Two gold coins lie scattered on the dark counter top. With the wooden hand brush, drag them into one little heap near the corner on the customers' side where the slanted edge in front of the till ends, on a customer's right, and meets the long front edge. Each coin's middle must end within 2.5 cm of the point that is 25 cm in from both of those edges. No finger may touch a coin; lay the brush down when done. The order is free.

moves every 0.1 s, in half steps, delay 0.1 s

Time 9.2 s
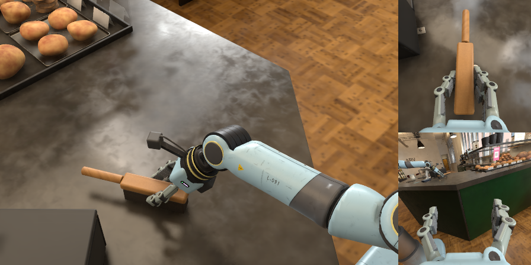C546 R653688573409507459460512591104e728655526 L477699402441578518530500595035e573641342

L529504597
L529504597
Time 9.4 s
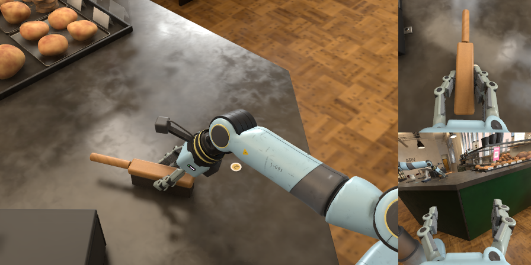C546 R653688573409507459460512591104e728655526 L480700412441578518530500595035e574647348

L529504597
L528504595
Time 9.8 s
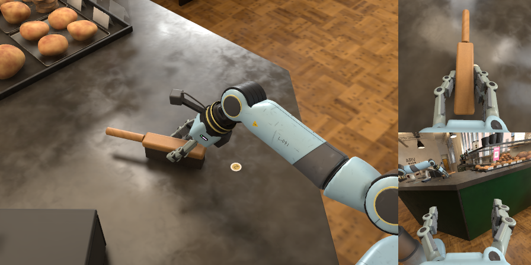C546 R653688573409507459460512591104e728655526 L486700431441578518530500595035e578658365

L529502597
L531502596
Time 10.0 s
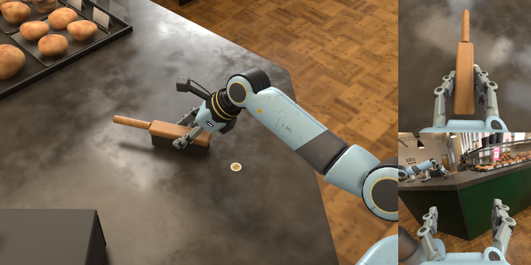C546 R653688573409507459460512591104e728655526 L489700441441578518530500595035e580663374

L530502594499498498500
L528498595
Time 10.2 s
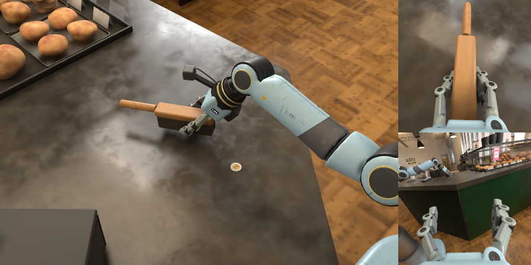C546 R653688574409507459460512591104e728655526 L492700451441579518530500595032e583665384

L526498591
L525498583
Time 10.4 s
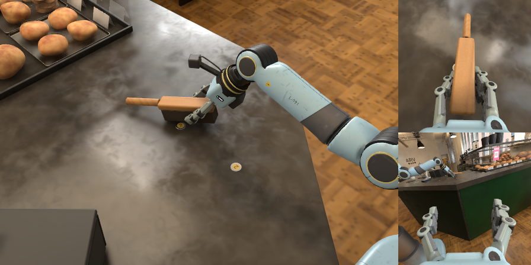C546 R653688574409507459460512591104e728655526 L495700460441579517529500596032e585667394

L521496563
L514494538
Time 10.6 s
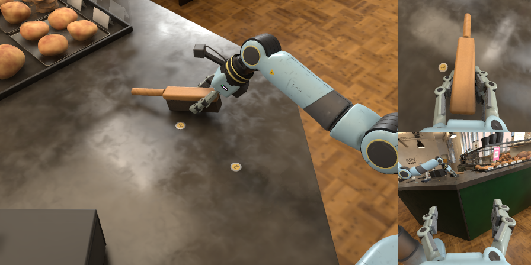C546 R653688574409507459460512591104e728655526 L498700468441579517529501596032e588667403

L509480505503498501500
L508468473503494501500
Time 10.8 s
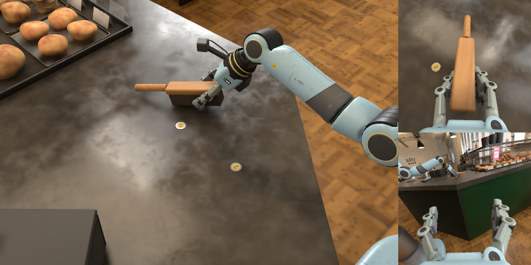C546 R653688574409507459460512591104e728655526 L499700472441579517529500596032e589666407

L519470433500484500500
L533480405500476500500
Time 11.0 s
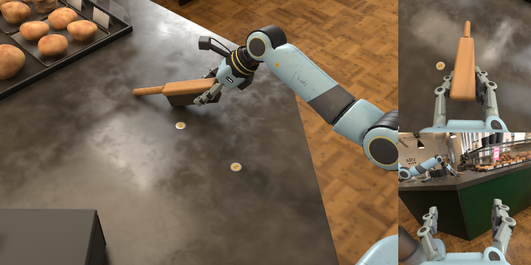C546 R653688574409507459459512591104e728655526 L500696468440579517526500596032e589667405

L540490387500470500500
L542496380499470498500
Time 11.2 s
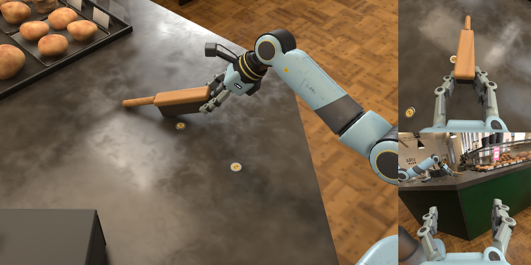C546 R653688574409507458459512591104e728655526 L504694457439578511517499598032e591669398

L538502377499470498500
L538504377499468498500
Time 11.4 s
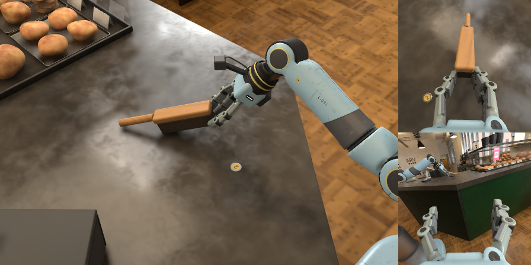C546 R653688574409507458459512591104e728655526 L508694445438579505507499600032e594671388

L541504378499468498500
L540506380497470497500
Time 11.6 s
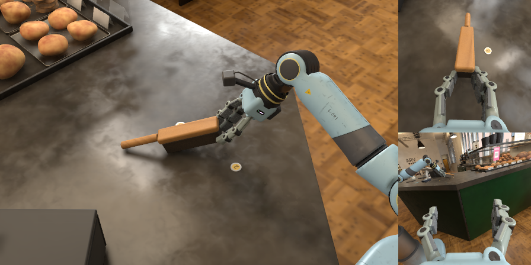C546 R653688574409507458459512591104e728655526 L511694433438578498496499600032e595670377

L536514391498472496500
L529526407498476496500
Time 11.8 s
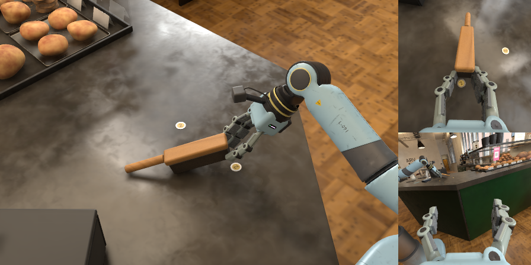C546 R653688573409507458459512591104e728655526 L515694421438578492486499599032e596668365

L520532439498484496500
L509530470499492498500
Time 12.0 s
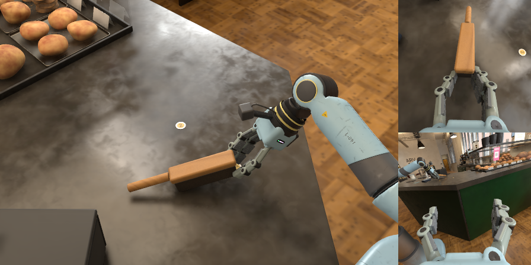C546 R653688573409507459459512591104e728655526 L518697412439578487479500598033e596665356

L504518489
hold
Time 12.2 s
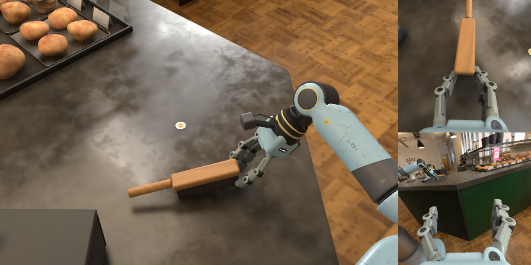C546 R653688573409507459459512591104e728655526 L518700410440578486477500597033e597664353

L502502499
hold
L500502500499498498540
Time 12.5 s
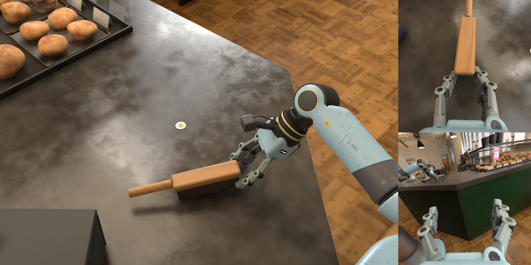C546 R653688573409507459459512591104e728655526 L519700410440578486477500597032e597664353

L500500500499498498540
L500498500500500500540
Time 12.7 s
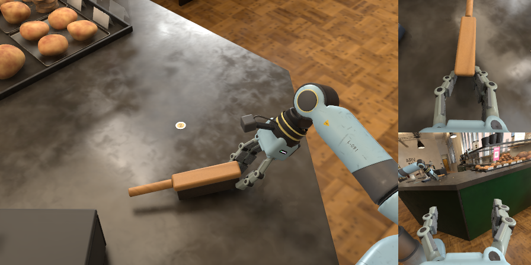C546 R653688573409507459459512591104e728655526 L519700410440579485476500597038e598664353

L500498500500500500533
hold
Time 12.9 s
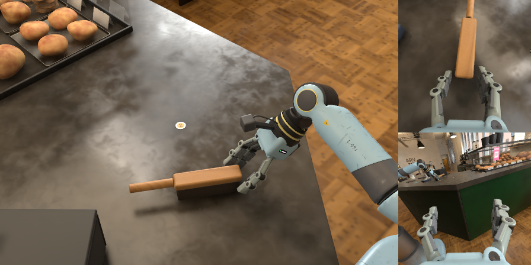C546 R653688574409507459459512591104e728655526 L519700410440579485476500597063e597664353

hold
L497500499
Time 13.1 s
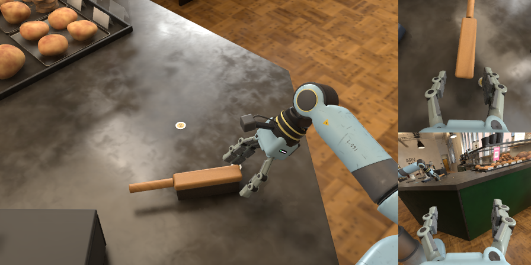C546 R653688573409507459460512591104e728655526 L519700410440579485476500597076e597664353

L481498495500502500500
L458498490
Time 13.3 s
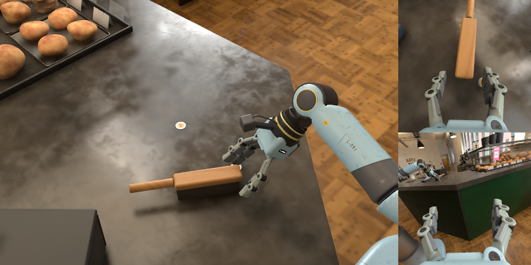C546 R653688574409507459460512591104e728655526 L518700410440579485476500597076e597664353

L437496486500504500500
L433498486502504499500
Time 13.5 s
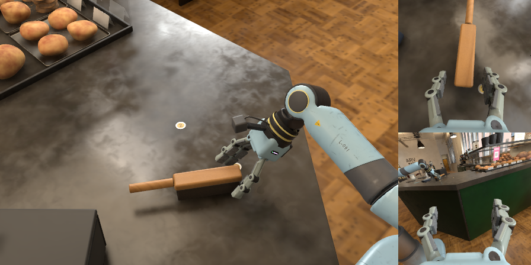C546 R653688573409507459460512591104e728655526 L513700409440579485477500597076e594663353

L447496488502504499500
L468496492
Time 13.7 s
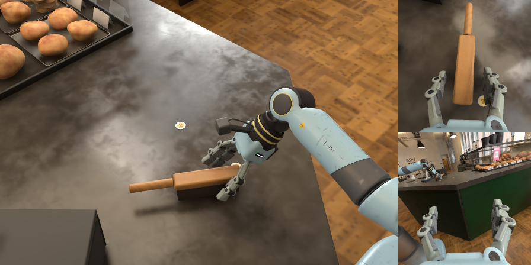C546 R652688574409507459460512591104e728655526 L506700407440579487478500598076e589660352

L487496495
hold
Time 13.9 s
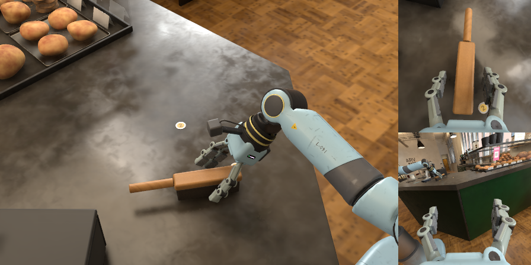C546 R653688573409507459460512591104e728655526 L503700407440579487479500598076e586658351

hold
L500500500
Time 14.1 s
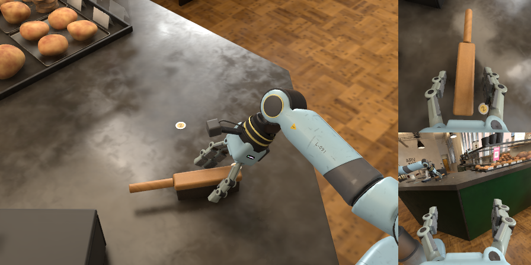C546 R653688573409507459459512591104e728655526 L503700406440579487479500598076e586658351

L500500500498500501460
L500500500500500500460
L500500500500500500460
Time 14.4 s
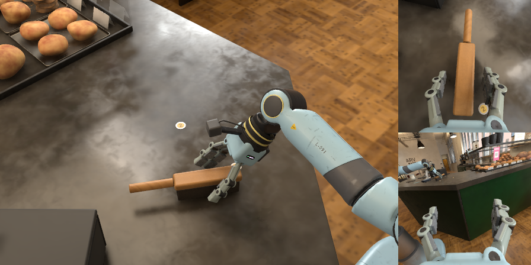C546 R653688573409507459460512591104e728655526 L503700406440579487479500598075e586658351

L500500500500500500460
L502498499500500500460
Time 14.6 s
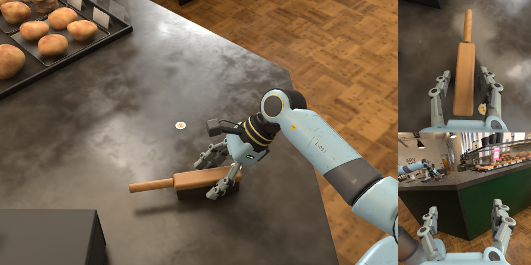C546 R653688574409507459460512591104e728655526 L503700406440579487479500598054e586658351

L502498499500500500460
hold
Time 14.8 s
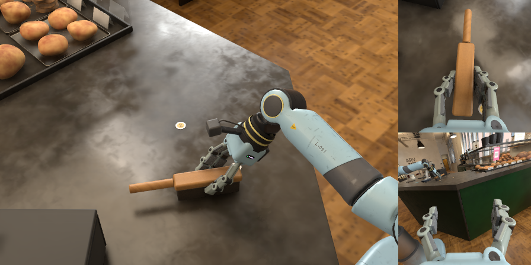C546 R653688573409507459460512591104e728655526 L503700407440579487479500598036e586658351

hold
L499496503
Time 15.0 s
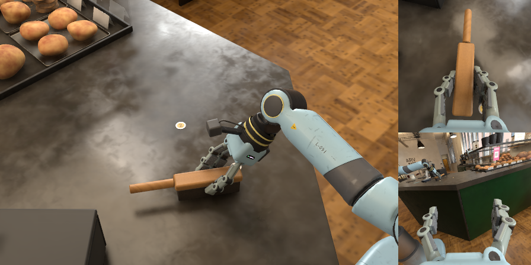C546 R653688573409507459459512591104e728655526 L503700406440579487479500598036e586658351

L495482513501504502500
L489468529500510500500
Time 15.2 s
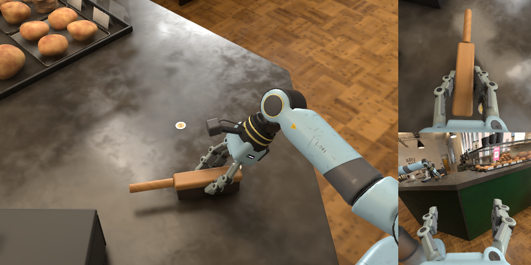C546 R653688573409507459459512591104e728655526 L503699407440579487479500598036e586658351

L477468562500520500500
L464480594500530500500
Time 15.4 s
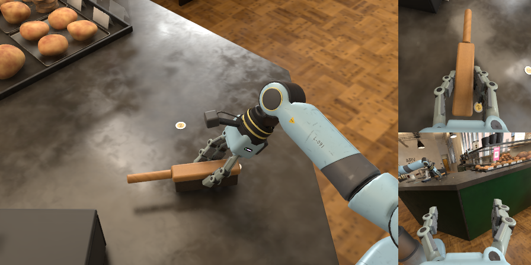C546 R653688573409507459459512591104e728655526 L501696411440579490484500599036e585658353

L458492614501536502500
L457498617501536502500
